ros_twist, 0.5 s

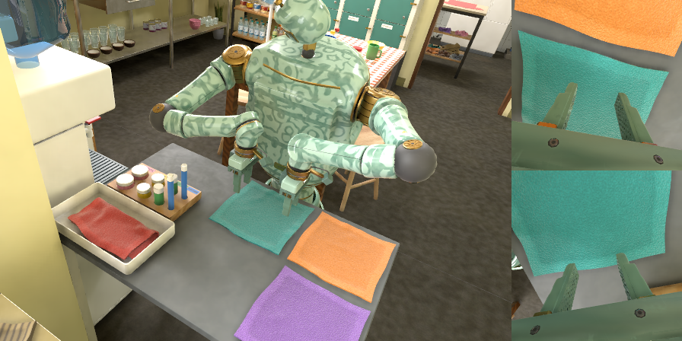R 333 -55 87, 0 1 -100, 100 -1 0, 50. L 333 118 86, 0 0 -100, 100 1 0, 49. Base. Camera 1160 386 816, -73 -35 -58, -50 86 11

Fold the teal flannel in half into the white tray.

right_twist: {linear: {x: -0.004, y: -0.002, z: -0.016}, angular: {x: 0.00, y: 0.00, z: 0.00}}
right_gripper: {position: 0.050}
left_twist: {linear: {x: -0.001, y: 0.000, z: -0.017}, angular: {x: 0.00, y: 0.00, z: 0.00}}
left_gripper: {position: 0.049}
cmd_vel: {linear: {x: 0.000, y: 0.000}, angular: {z: 0.000}}
